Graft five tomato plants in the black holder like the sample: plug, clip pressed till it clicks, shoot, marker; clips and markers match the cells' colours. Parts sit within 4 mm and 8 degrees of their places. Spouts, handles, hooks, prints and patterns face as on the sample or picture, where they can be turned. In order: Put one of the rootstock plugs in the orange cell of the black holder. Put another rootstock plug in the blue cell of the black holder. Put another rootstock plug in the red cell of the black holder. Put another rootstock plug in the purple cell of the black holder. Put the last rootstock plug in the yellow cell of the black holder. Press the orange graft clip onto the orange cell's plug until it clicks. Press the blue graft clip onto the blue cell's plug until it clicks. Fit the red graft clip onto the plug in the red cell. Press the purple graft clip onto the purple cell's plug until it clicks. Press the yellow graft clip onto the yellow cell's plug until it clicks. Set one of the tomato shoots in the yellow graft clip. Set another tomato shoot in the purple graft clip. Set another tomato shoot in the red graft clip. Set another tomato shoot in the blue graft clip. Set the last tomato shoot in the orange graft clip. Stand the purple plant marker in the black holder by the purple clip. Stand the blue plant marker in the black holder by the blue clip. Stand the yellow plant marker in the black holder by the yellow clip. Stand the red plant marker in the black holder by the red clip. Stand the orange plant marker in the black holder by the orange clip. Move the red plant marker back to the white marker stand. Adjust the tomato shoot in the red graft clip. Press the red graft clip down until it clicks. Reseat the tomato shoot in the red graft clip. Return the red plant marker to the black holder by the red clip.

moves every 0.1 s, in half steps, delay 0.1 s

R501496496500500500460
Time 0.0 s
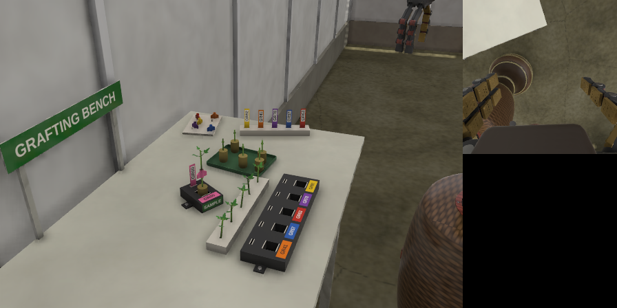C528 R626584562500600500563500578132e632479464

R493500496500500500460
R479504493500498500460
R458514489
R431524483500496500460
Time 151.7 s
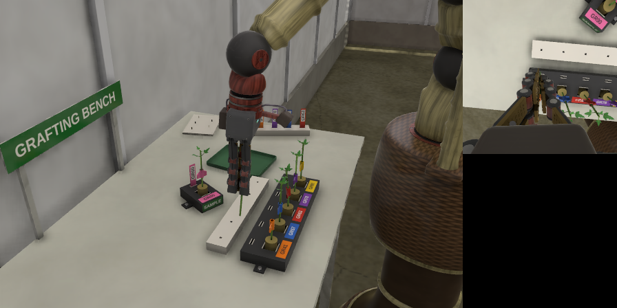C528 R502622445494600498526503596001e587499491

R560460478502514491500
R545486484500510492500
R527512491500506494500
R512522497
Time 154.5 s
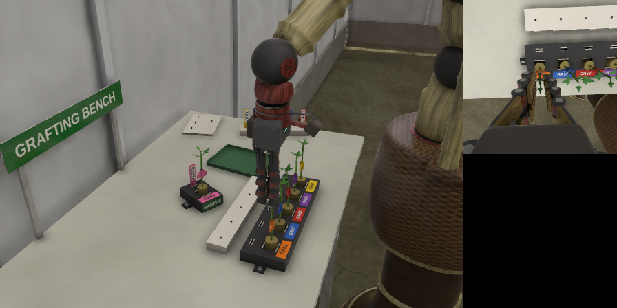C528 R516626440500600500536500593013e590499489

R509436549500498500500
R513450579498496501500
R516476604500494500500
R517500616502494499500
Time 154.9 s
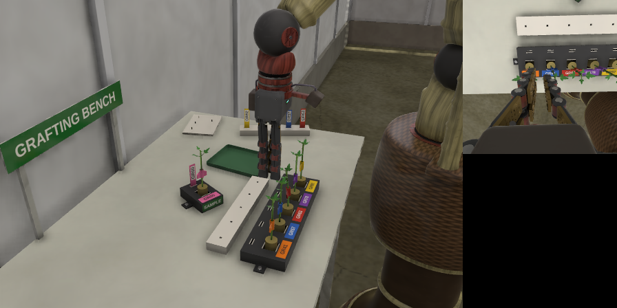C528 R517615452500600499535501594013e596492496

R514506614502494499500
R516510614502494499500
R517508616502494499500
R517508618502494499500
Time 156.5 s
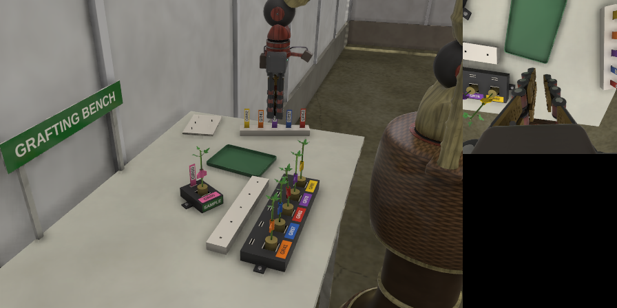C528 R528624548500600498518502598013e607486530

R515508618504494499500
R515510616502494501500
R513508617502494501500
R514510612
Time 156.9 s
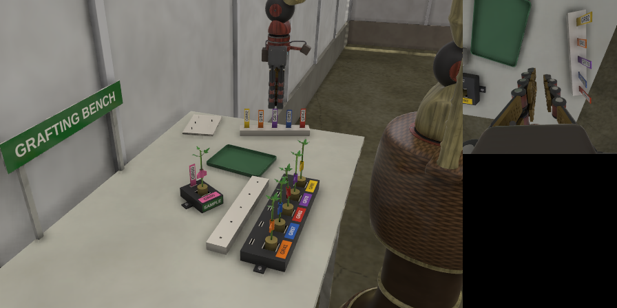C528 R531626572500600499514501599013e605488539

R514514606504496499500
R511524588504496499500
R508534566502496501500
R504538538
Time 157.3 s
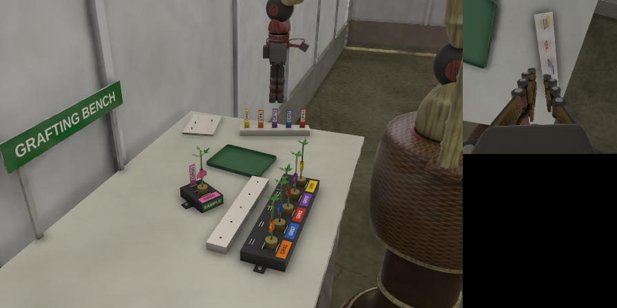C528 R533630590500600499511501599013e601492549

R504532514
R502518501
hold
hold
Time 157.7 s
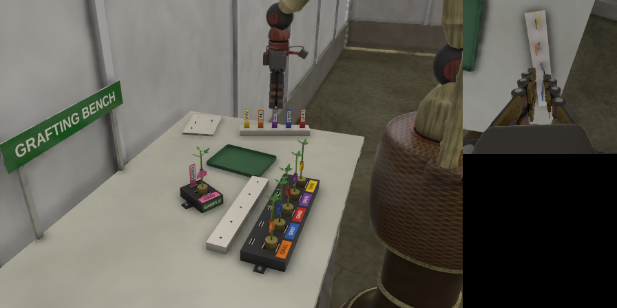C528 R533637595500600499510501599013e598495553

hold
R502502506498476499500
R501506510494454500500
R501512510492448500500
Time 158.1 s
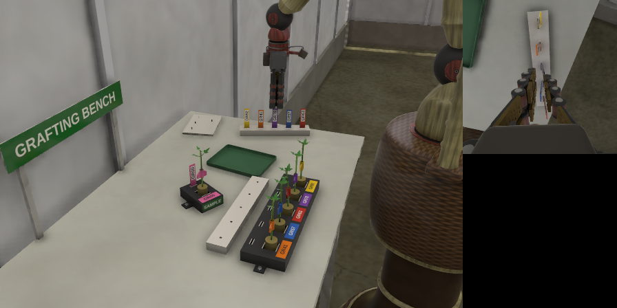C528 R533638595500600499499501600013e598496553

R500518508492454500500
R502522501496472499500
R504520499498490501487
R503512497
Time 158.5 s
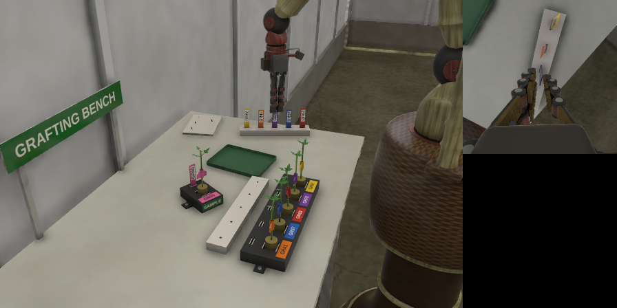C528 R533641597502600494474506596013e594499557

hold
R502496501
hold
hold
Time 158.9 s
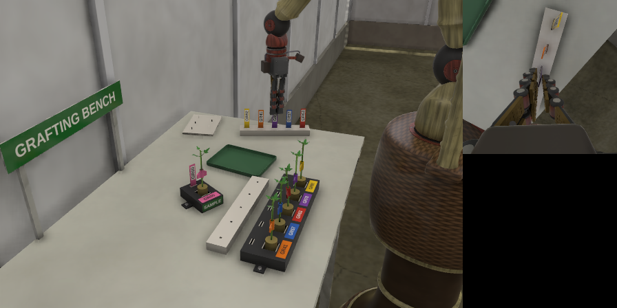C528 R533643596502600494473506596005e594500558

hold
hold
hold
hold
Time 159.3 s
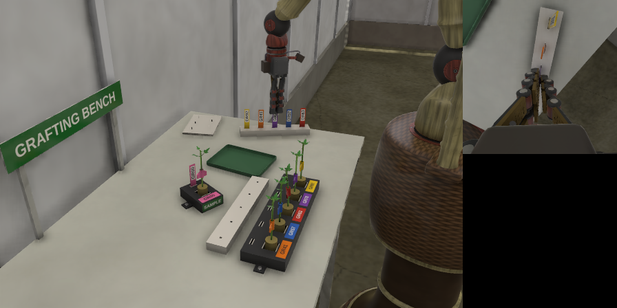C528 R533643596502600494474506596001e594500558

hold
hold
hold
R502484501
R502470501
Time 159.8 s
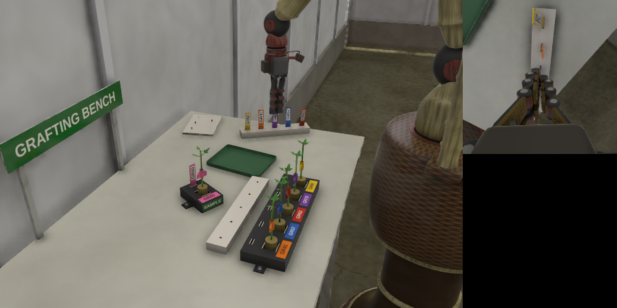C528 R533643596502600494474506596001e594500558

R501450498500498500500
R503444487500496500500
R499450459500488500500
R497464428500482500500
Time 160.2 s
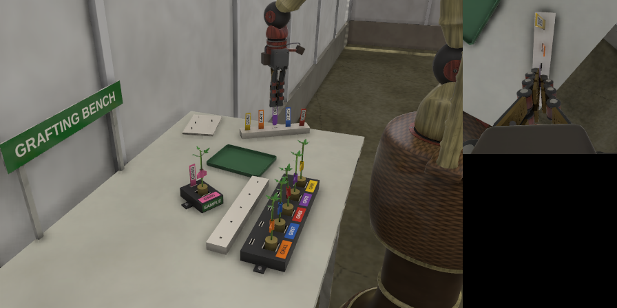C528 R533635596501600494472506596001e597496555

R495480404502476499500
R494488394502474499500
R495494389500472500500
R495494389499472502500
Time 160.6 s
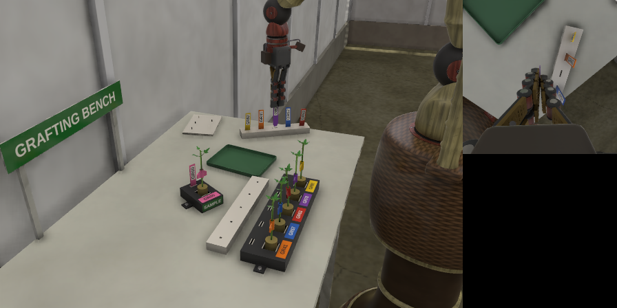C528 R532631581502600496460504591001e601491545

R497494391499472502500
R496494391499472502500
R496494391498472501500
R495494389498472501500
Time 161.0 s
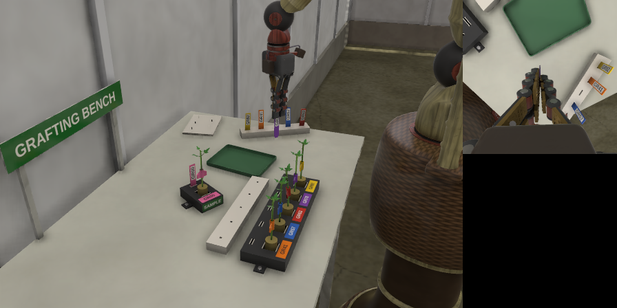C528 R530630555502600498440503580001e603489535

R495494389501474502500
R495494389501474502500
R496494391499472502500
R494494392498472501500
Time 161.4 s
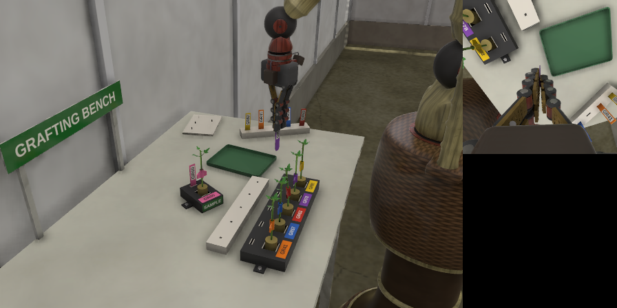C528 R529629535502600500428501569001e605488526

R494494392498472501500
R493496390499472502500
R494498394497474503500
R496502402499476502500
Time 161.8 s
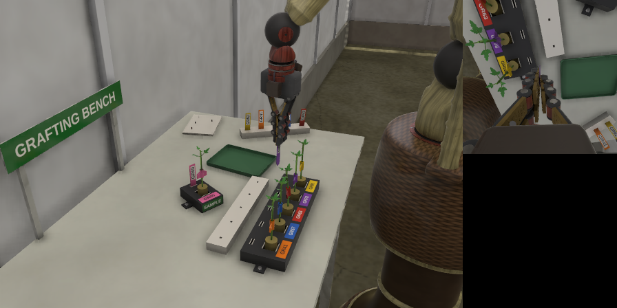C528 R527629510501600501414500551001e604488518

R495514421498480501500
R496528441498484501500
R500534469
R501530489498496501500
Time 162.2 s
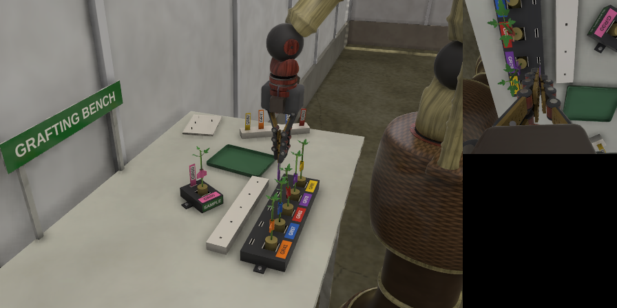C528 R526632492500600501407500538001e600490512

R502516499
hold
hold
hold
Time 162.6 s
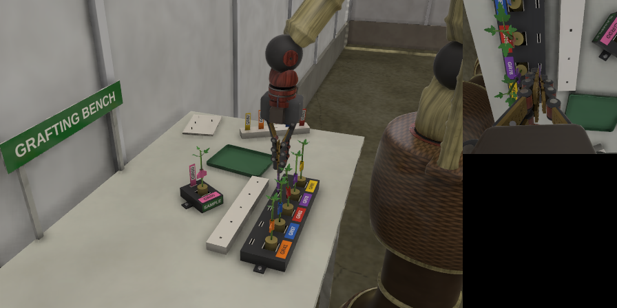C528 R526636491500600500407500536001e598492511

R502510501
R502524499
R502530499
R502526499
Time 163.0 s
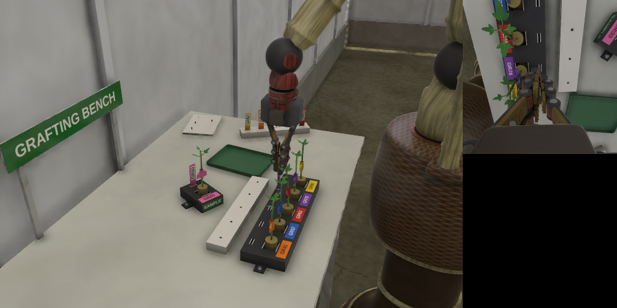C528 R526639491500600500407500536001e596493510

R504514501
hold
hold
hold
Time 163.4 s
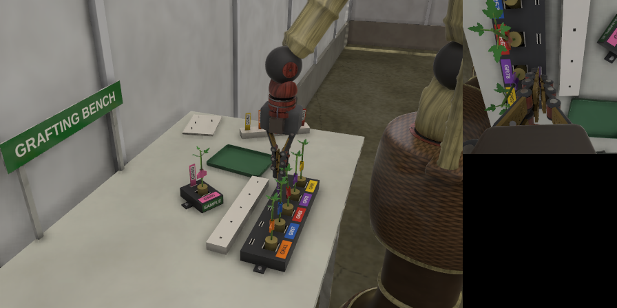C528 R526643491500600500407500536001e594495510

R502496499500500500510
R502496499500500500503
hold
hold
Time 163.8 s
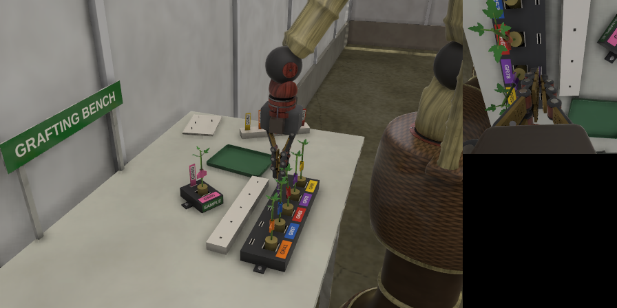C528 R526643491500600500407500536003e594495509

hold
hold
hold
hold
hold
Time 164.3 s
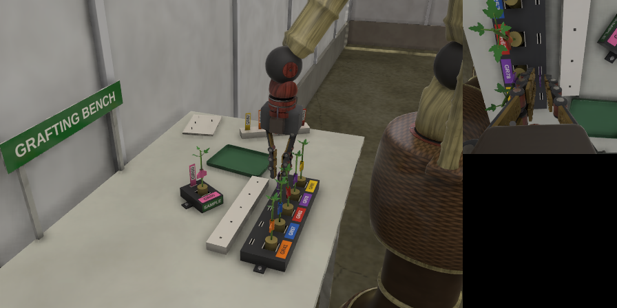C528 R526643491500600500407500536016e594495509

hold
hold
hold
R502484501
R503470503
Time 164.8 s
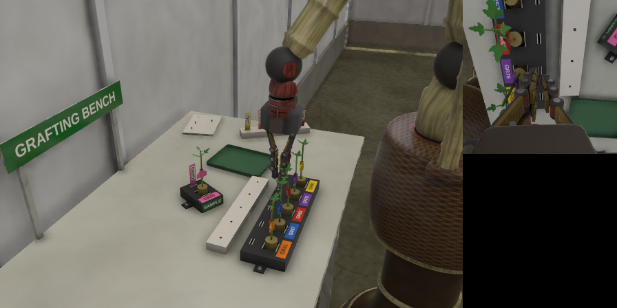C528 R526643491500600500407500536008e594495509

R500452515501506502500
R497446534500512500506
R491456565500520500500
R485476591500528500500
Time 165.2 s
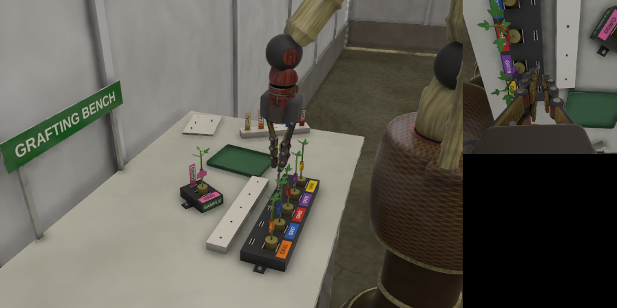C528 R525635494500600500408500540008e599491512

R483490604500534500500
R481494607500536500500
R486496607502536499500
R490496608502536499500
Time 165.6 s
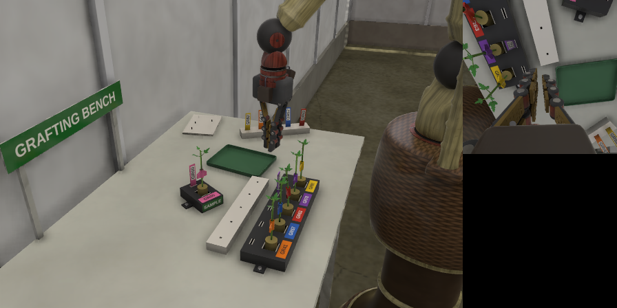C528 R521632514500600499419501559008e598490520

R496496609502536501500
R503496609502538501500
R511496609502538499500
R519496609502538499500
